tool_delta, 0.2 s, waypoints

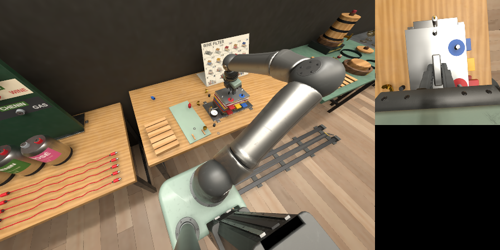R 288 541 620, 36 92 15, 41 -1 -91, 16. Base. Camera 676, 0 83 56, 100 0 0

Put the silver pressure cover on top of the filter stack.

R503501498500500500484 B500500500
